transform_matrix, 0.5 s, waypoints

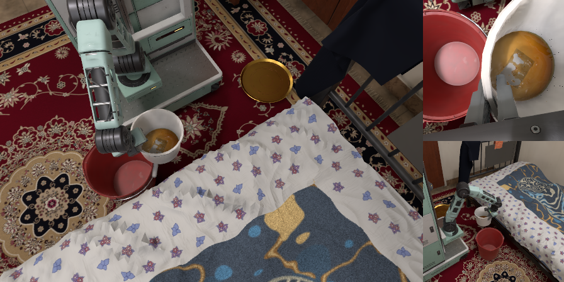R 564 -253 434, -26 21 -94, 8 98 19, 10. Camera 1024 -233 1364, -33 21 -92, 53 85 0
matrix: -0.964 0.078 -0.255 0.564 0.024 0.978 0.207 -0.253 0.266 0.194 -0.944 0.434; gripper: 0.010

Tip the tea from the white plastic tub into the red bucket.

matrix: -0.962 0.033 -0.270 0.547 0.014 0.997 0.072 -0.383 0.271 0.066 -0.960 0.452; gripper: 0.000
